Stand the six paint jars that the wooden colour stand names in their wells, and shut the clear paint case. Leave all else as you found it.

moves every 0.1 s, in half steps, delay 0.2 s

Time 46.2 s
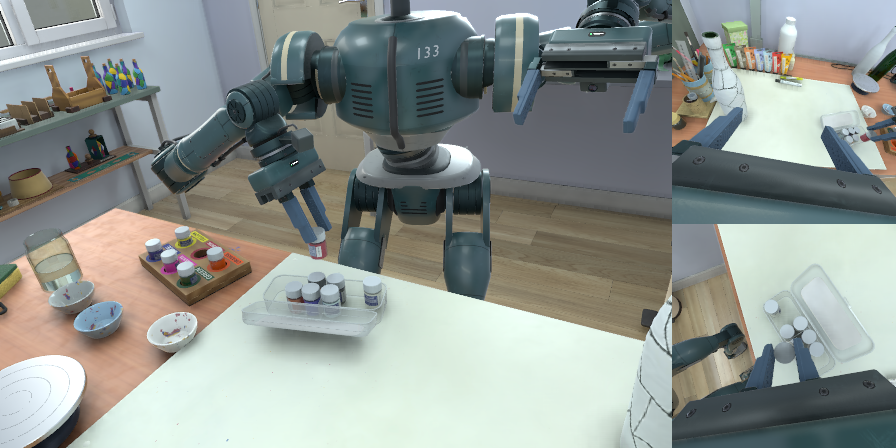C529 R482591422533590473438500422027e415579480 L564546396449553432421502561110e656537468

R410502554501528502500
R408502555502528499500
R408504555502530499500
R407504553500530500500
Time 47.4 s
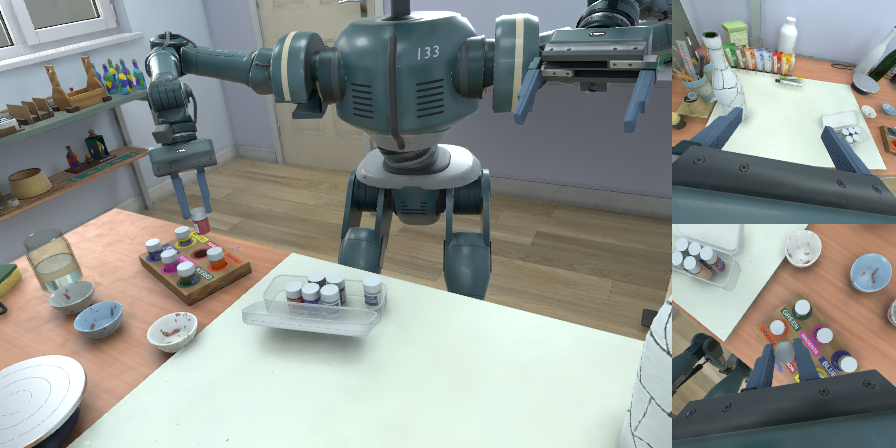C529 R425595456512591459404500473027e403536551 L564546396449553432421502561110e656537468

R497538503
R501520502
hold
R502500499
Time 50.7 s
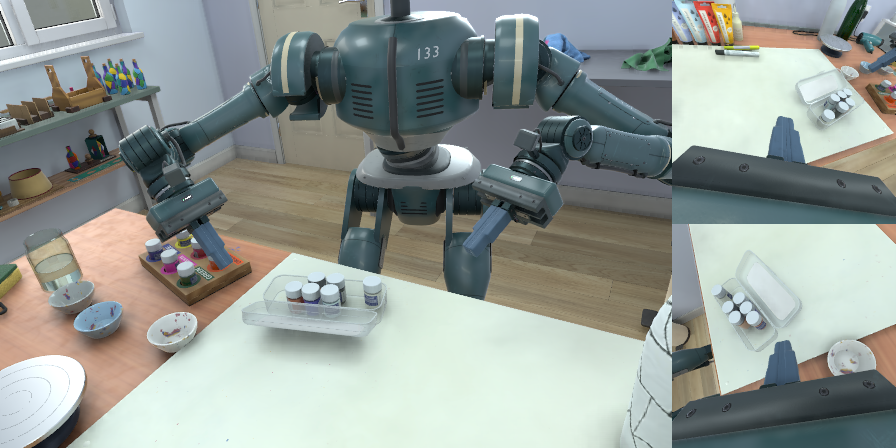C529 R448597413551577462434507425000e403580506 L535592402428551453446501584000e641590456

R553500413486466489500 L410510561501512502500
R553500413488466489500 L409508565501512502500
R549502419489468491500 L411508564501512502500
R538520438491476492500 L413506564499512502500
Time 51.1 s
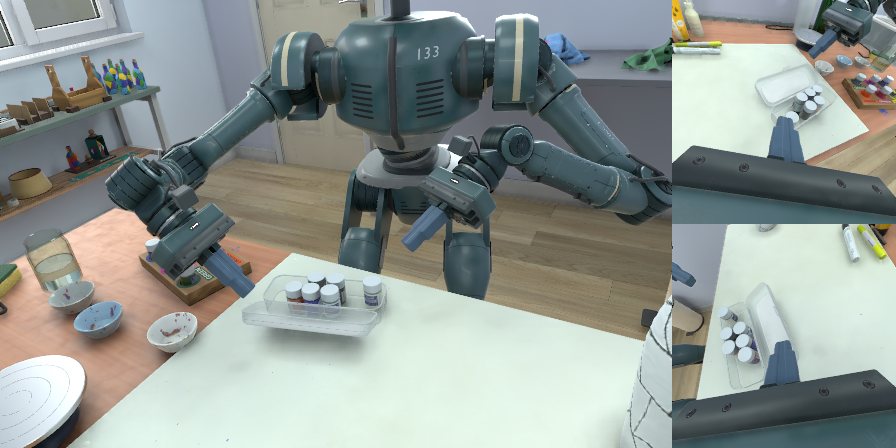C529 R461597392568568472459503409000e418583478 L512595416423550461455500589000e618607449

R523542460494484495500 L411508564501512502500
R508548479 L412514560501510502500
R502540491 L416522553501510502500
R498524501498500501500 L429534536500508500500e447516512
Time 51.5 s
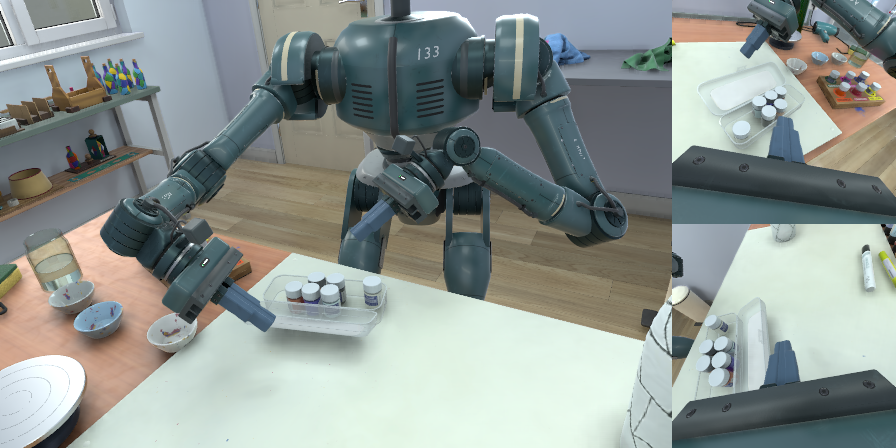C529 R467604382574564479472501404000e428582468 L493598429419549468462499593000e599615448

L441544520500506500500e466512512
L457552503
R499500498 L467556493
L476546490
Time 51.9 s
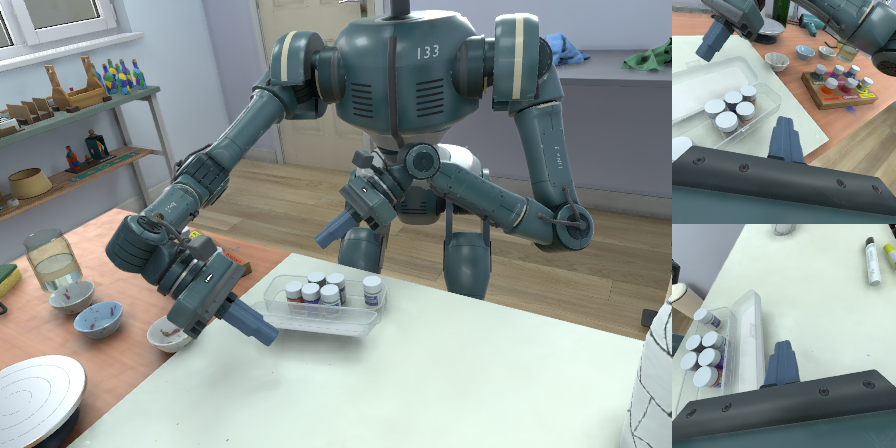C529 R467607382574564479473500404000e428583468 L481605434418549471466499594000e591617450

L483536493
L492518494
L497506497500502500500
hold
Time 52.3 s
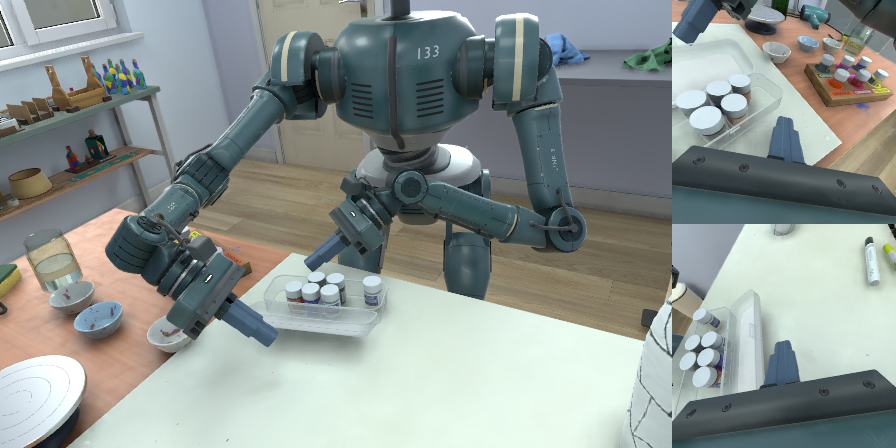C529 R467607382574564479472500404000e428583468 L476614432418549471466499594000e589619453

L502500499
hold
hold
hold
R501524504501500502500 L497502490
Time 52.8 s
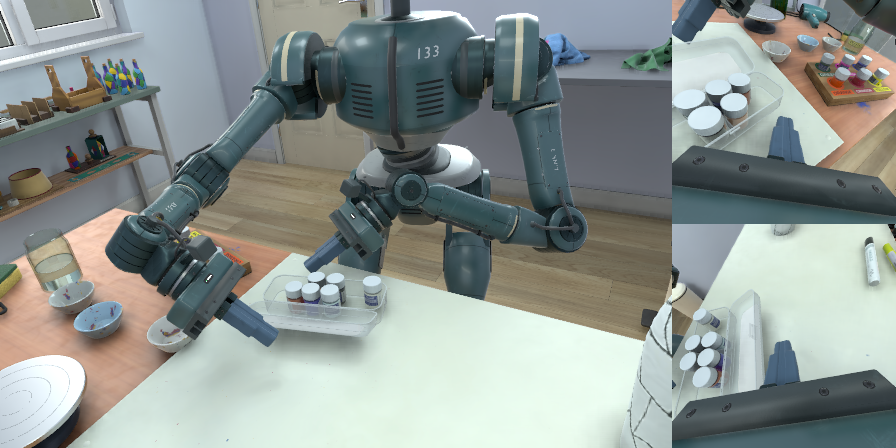C529 R467607382574564479472500404000e428583468 L476614432417549472467499594000e590619453

R503548510 L496504480
R504550513 L494506475
R504536513 L497506478
R505520515501500502500 L498504488
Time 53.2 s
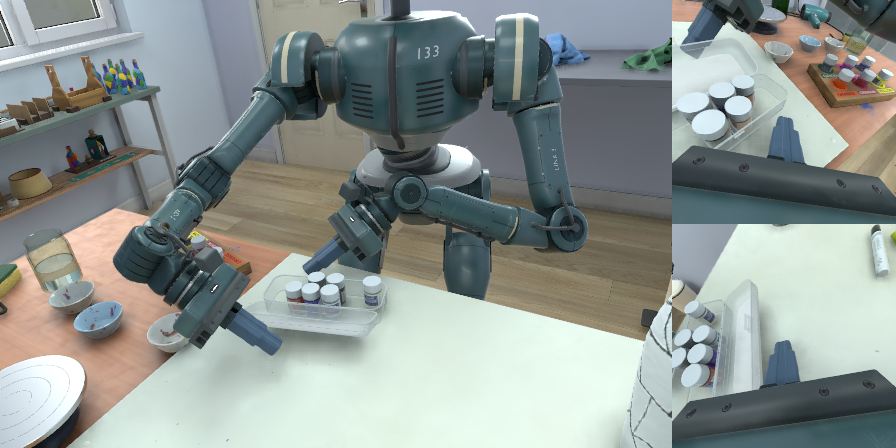C529 R468613383573565479472500404000e428585469 L476615430417549472467499594000e589619452

R505502517
R503480516
R504462513 L500498500
R505452517
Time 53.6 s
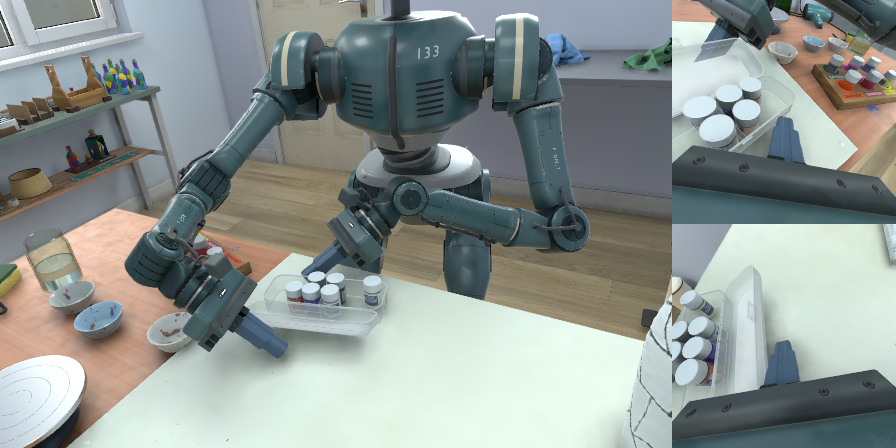C529 R469615387572566479472500404000e426588473 L475616427417549472467499594000e589618451

R505450524501500504500
R505454532502500508500 L500500500
R508460541503500511500
R509460550504500513500
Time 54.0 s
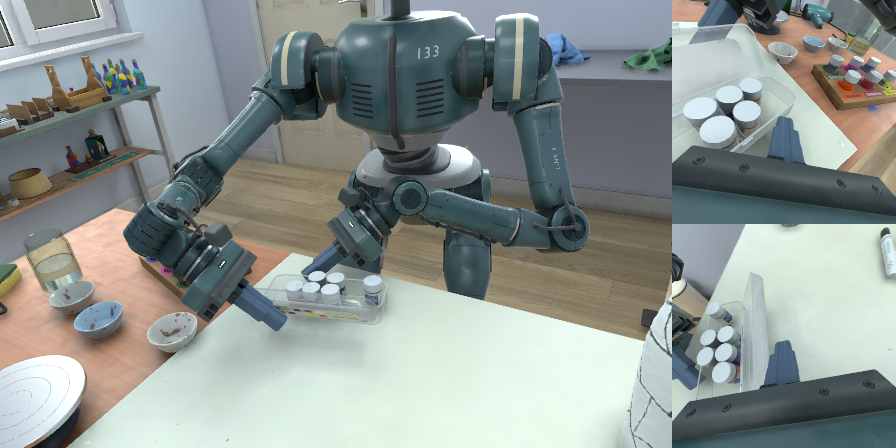C529 R470606391571567479472500404000e423586475 L475615427417549472467499594000e589618451

R510458553504500513500
R513466557505500515500
R517478562507500517500
R518496561507500517500
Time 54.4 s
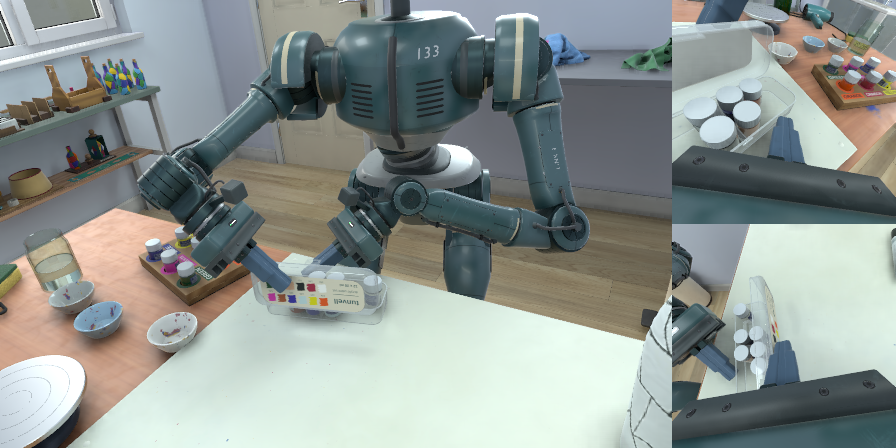C529 R472598401564574481472500404000e418583479 L475615427417549472467499594000e589618451

R517514557505498517500
R515528550505498517500
R513536542505500517500 L502500501
R510538533506500519500 L514498506
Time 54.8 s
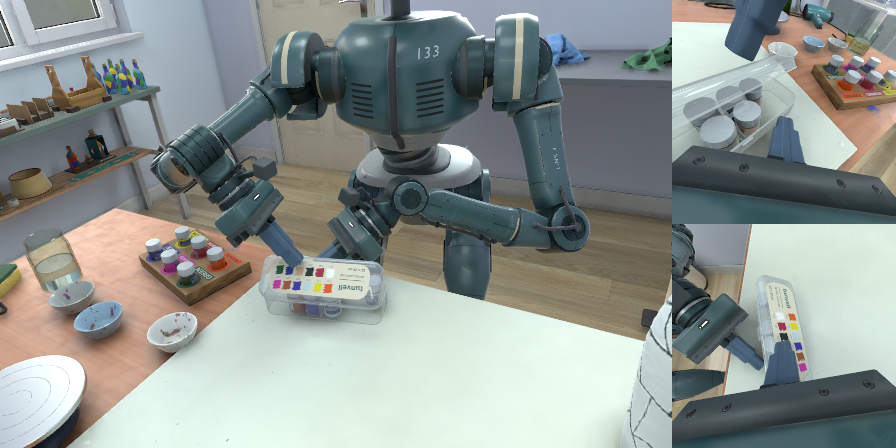C529 R476598414553583484472500404000e413581483 L475615427417549472467499594000e589618451

R508538525505500517500 L528496510
R504532513503500510500 L540494515
R502530506 L545492518
R499534502 L540494515
